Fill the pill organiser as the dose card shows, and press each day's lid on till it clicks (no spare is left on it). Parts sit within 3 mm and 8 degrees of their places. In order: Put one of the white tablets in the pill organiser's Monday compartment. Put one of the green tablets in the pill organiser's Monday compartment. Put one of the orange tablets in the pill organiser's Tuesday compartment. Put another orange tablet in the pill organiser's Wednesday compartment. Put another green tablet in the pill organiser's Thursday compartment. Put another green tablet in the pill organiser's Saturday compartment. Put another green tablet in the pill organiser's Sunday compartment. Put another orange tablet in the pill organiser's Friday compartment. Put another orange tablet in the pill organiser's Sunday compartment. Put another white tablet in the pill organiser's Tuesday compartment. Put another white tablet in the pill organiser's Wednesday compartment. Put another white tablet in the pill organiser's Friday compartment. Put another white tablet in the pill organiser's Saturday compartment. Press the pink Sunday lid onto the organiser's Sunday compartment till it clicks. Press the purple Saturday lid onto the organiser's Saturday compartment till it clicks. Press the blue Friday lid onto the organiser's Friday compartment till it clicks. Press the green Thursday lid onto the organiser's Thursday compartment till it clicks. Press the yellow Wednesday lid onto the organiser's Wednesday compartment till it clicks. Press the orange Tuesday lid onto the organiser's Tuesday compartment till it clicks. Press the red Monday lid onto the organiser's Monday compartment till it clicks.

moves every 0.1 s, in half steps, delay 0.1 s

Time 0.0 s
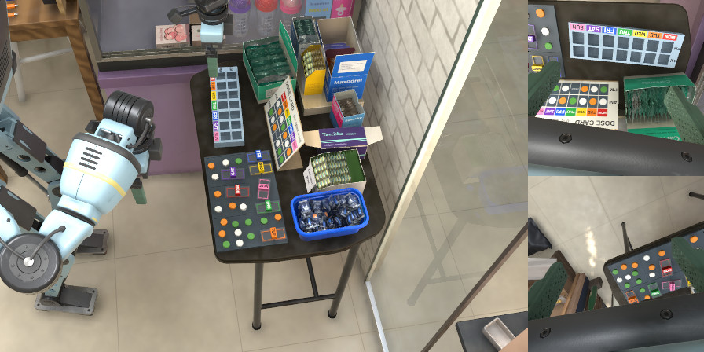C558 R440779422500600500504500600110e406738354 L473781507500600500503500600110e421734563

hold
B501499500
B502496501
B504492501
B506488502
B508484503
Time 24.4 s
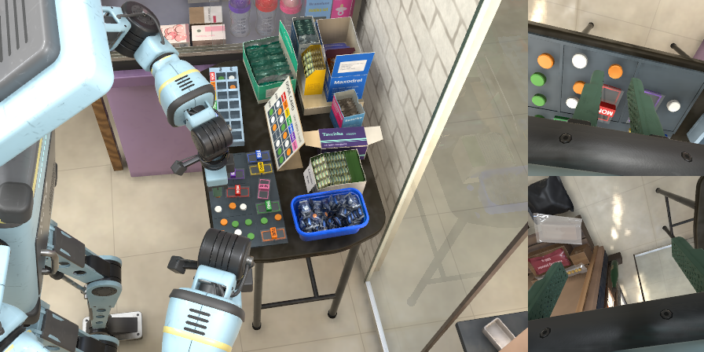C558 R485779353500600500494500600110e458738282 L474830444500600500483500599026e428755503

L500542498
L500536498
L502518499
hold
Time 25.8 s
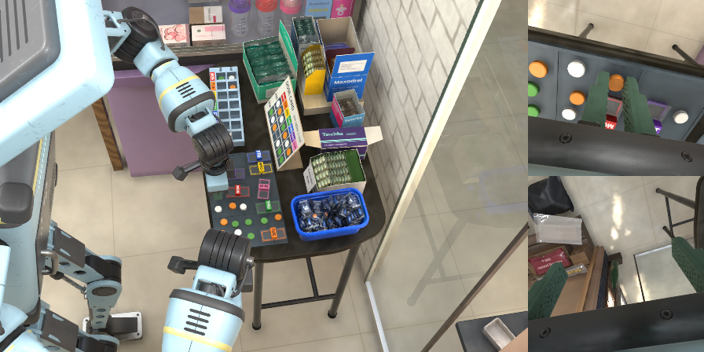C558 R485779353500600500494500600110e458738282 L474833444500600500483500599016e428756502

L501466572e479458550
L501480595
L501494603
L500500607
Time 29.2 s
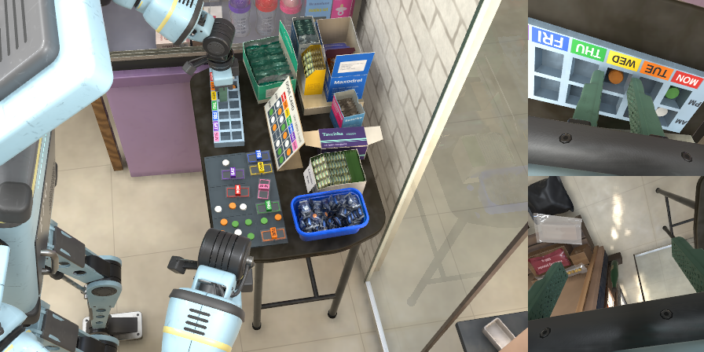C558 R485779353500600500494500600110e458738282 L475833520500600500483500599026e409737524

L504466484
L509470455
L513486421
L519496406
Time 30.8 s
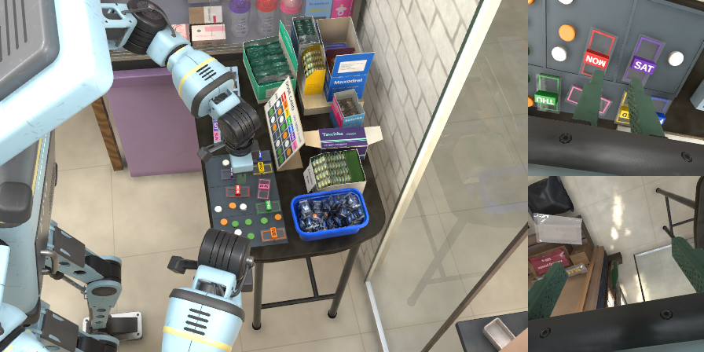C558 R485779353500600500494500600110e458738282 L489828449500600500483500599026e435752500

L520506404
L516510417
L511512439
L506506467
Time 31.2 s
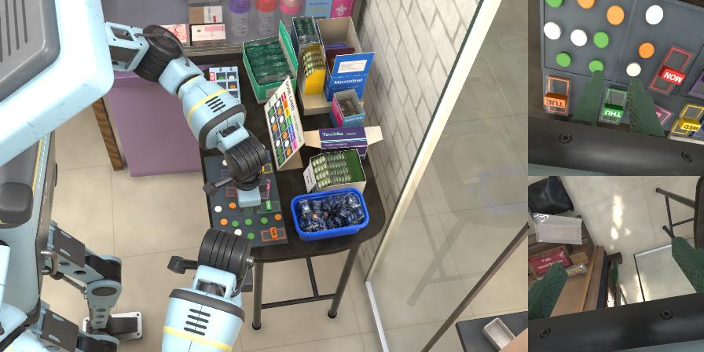C558 R485779353500600500494500600110e458738282 L493829427500600500483500599026e444757482

L502502490
hold
hold
L500522502
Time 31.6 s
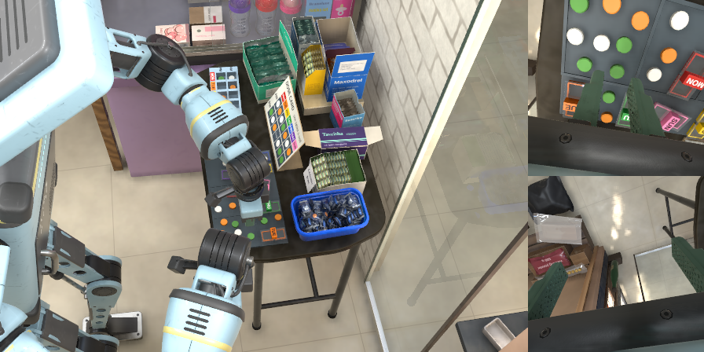C558 R485779353500600500494500600110e458738282 L494830424500600500483500599026e444758481

L500542502
L500536502
L502516500
hold
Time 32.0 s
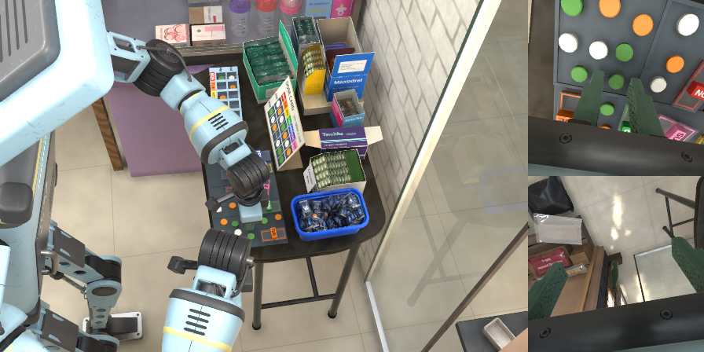C558 R485779353500600500494500600110e458738282 L493836425500600500483500599026e443760479

hold
L500500500500500500488
hold
hold
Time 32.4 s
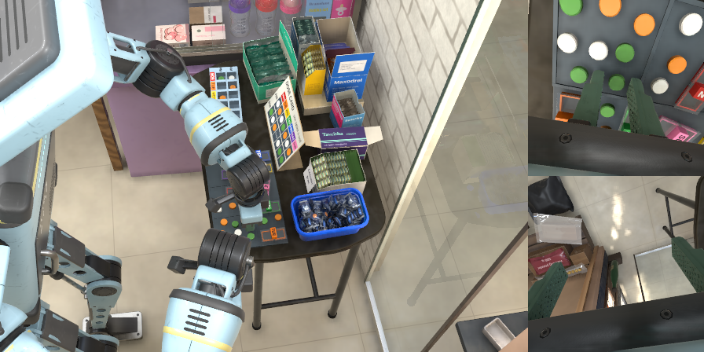C558 R485779353500600500494500600110e458738282 L494837425500600500484500599017e443760479

hold
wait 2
L500480502
L498460508
L497456538e497476545
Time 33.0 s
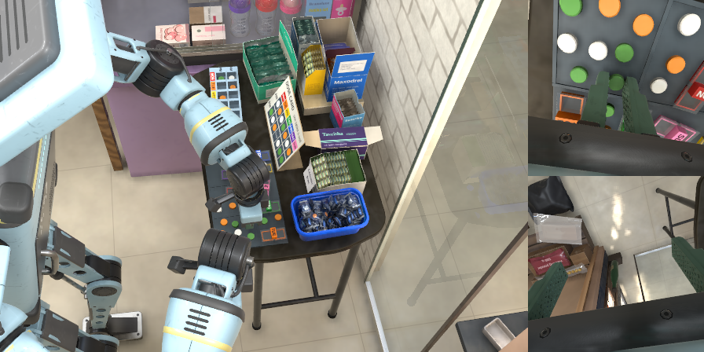C558 R485779353500600500494500600110e458738282 L493834425500600500483500599016e443759481

L492466572
L489480594
L485494603
L486500606
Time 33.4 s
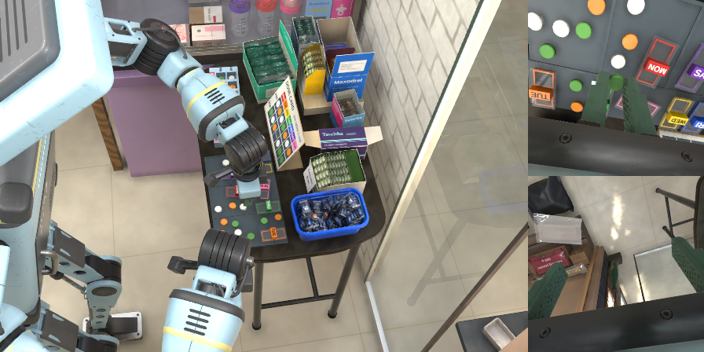C558 R485779353500600500494500600110e458738282 L492828438500600500483500599016e440755492

L488502606
L488500606e461470558
L486500606e461468556
L488500606e461470548
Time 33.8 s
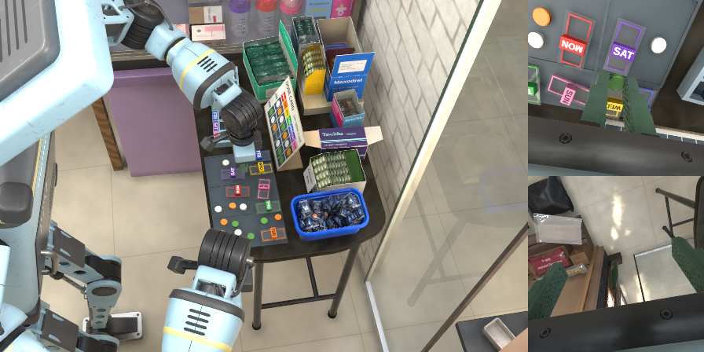C558 R485779353500600500494500600110e458738282 L489828465500600500483500599016e428748509

L486502606e461474542
L488498606e464472538
L486502606
L488502606
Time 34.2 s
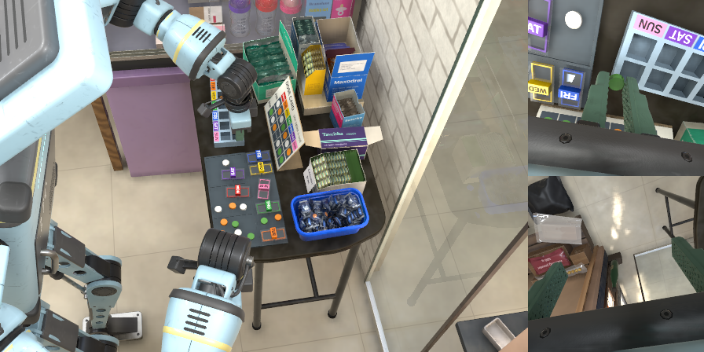C558 R485779353500600500494500600110e458738282 L486828488500600500483500599016e420742518

L487504604
L489508588
L492508566
L495506536
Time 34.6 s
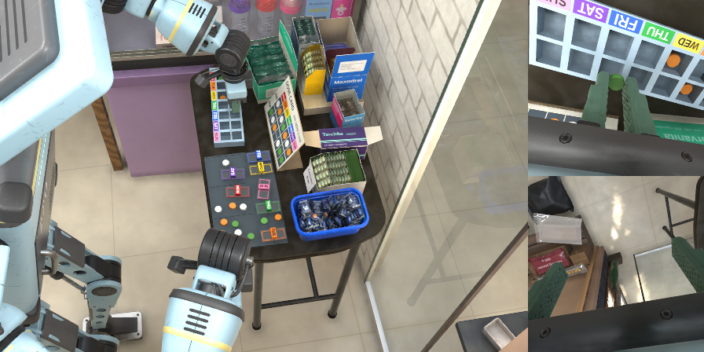C558 R485779353500600500494500600110e458738282 L483829509500600500483500599016e415739521

L499502512
hold
hold
L500500498500502500500
hold
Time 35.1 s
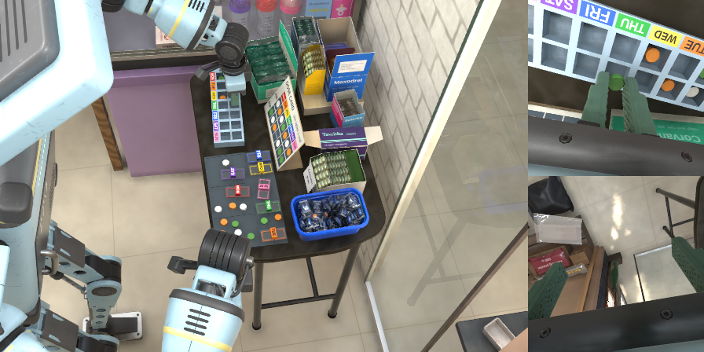C558 R485779353500600500494500600110e458738282 L483829512500600500483500599016e415739522

L500500500
hold
L500502500
L500514500
L498524500
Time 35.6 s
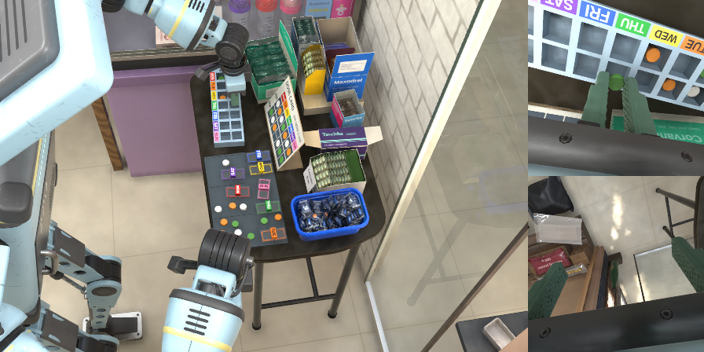C558 R485779353500600500494500600110e458738282 L483831512500600500484500599016e415740521

L498520501
L500510500500500500510
hold
hold
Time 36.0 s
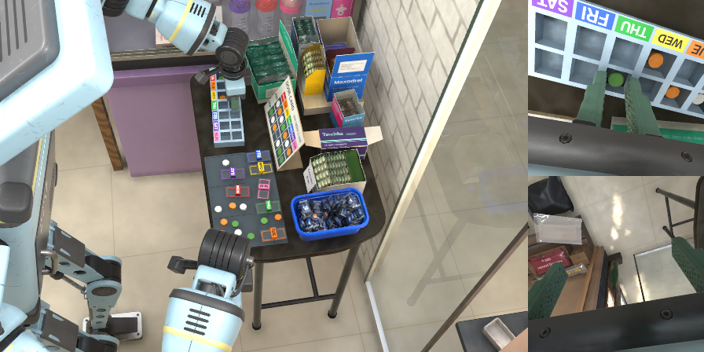C558 R485779353500600500494500600110e458738282 L483833512500600500484500599026e416741520

hold
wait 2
L501482496
L501466486
L505470454
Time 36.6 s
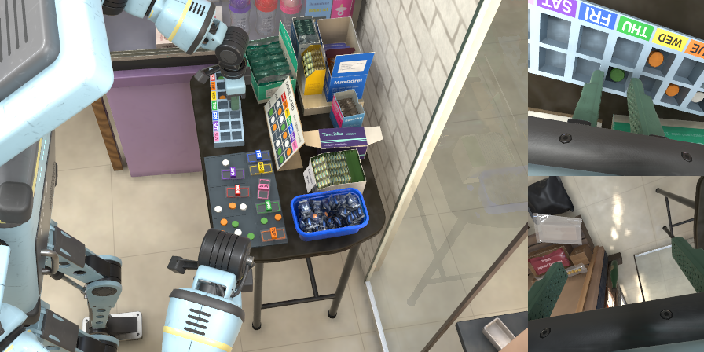C558 R485779353500600500494500600110e458738282 L483830511500600500484500599026e415739521

L510486420e518502492
L514494402
L515498399
L513500398
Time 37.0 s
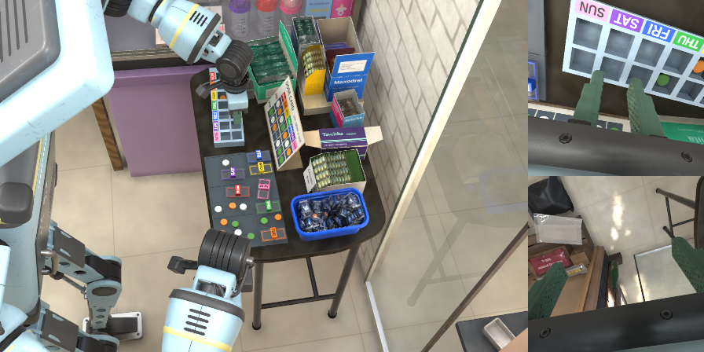C558 R485779353500600500494500600110e458738282 L486828491500600500484500599026e420742518

L512500400
L513500398
L512500400
L513500398e540520454
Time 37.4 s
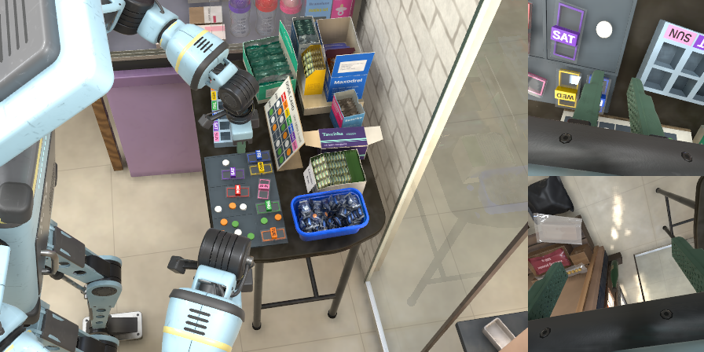C558 R485779353500600500494500600110e458738282 L488828469500600500484500599026e428748509

L512500400e543518451
L513500398
L513502398
L514498401
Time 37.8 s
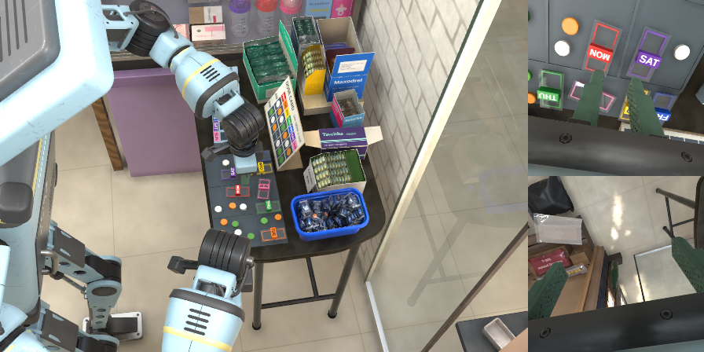C558 R485779353500600500494500600110e458738282 L491828449500600500484500599026e435752501

L512500400
L512504400
L512508402e533512424
L510510418e527508434
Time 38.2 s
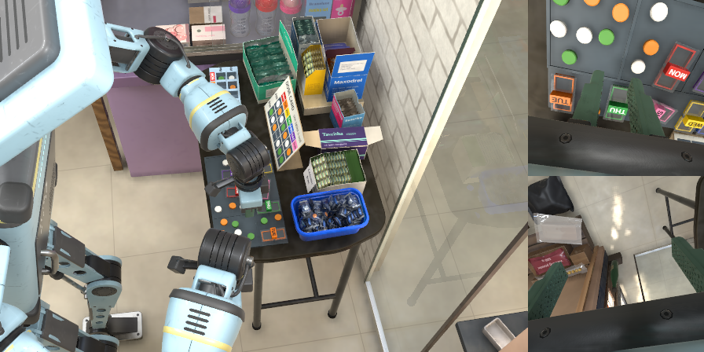C558 R485779353500600500494500600110e458738282 L494829424500600500484500599026e445757481

L507510438e517508447
L502508466e508506469
L503502488e502500490
hold
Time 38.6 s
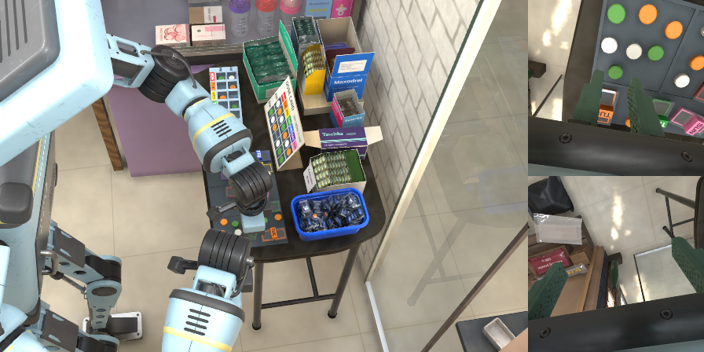C558 R485779353500600500494500600110e458738282 L495830415500600500484500599026e447758473

hold
L500500502
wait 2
L500500502
hold
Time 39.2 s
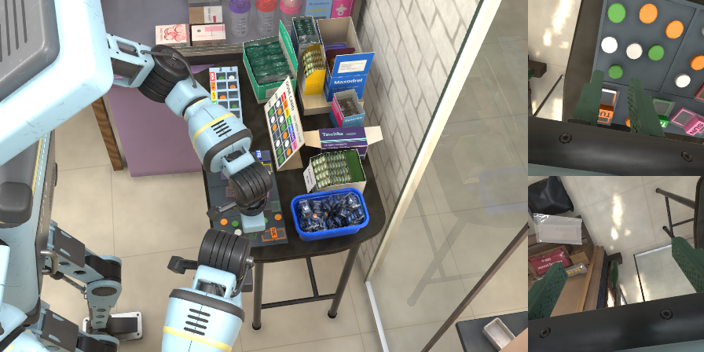C558 R485779353500600500494500600110e458738282 L495830416500600500484500599026e447758473

hold
hold
L498522500
L498540500
L500534500
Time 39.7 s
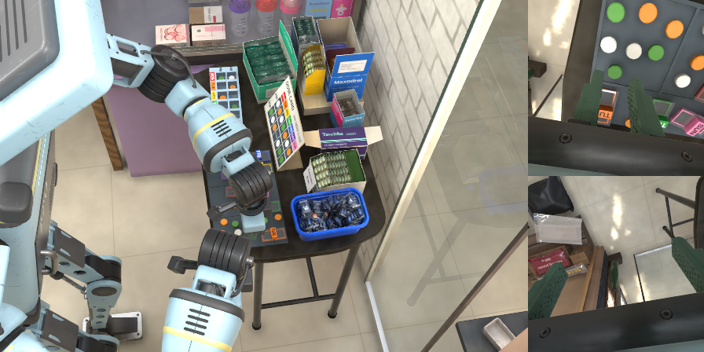C558 R485779353500600500494500600110e458738282 L495832416500600500484500599026e447758473

L502516500
hold
hold
L500500500500500500488
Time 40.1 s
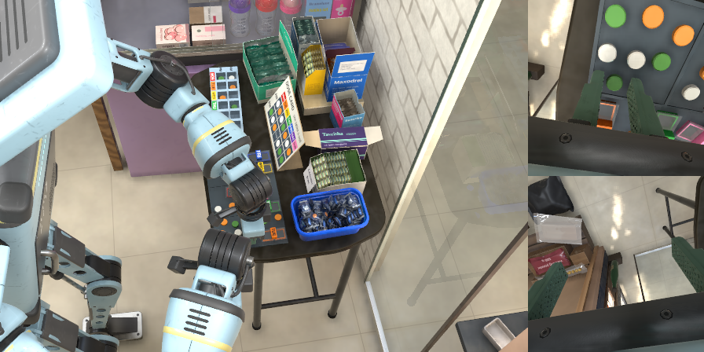C558 R485779353500600500494500600110e458738282 L495837416500600500484500599026e446760471

hold
hold
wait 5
L500500498
hold
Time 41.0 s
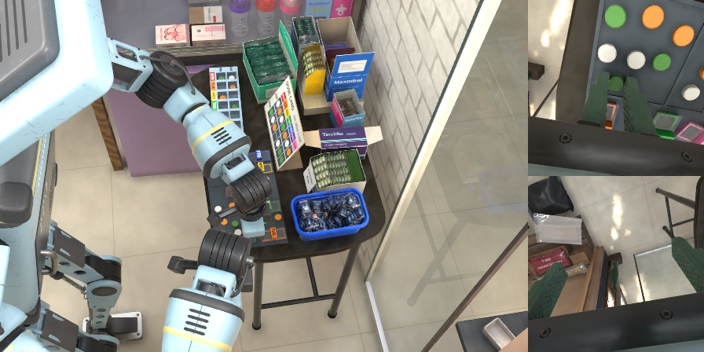C558 R485779353500600500494500600110e458738282 L495837416500600500484500599016e446760471

hold
hold
L500482500
L499462506
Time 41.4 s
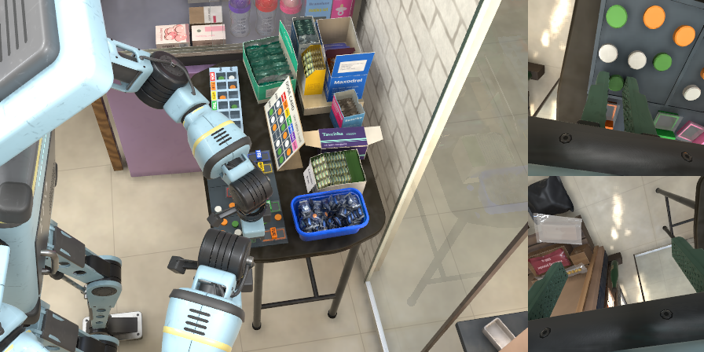C558 R485779353500600500494500600110e458738282 L495836415500600500484500599016e446760471

L494456532
L487464563
L481480584e474482578
L477494593e468482581
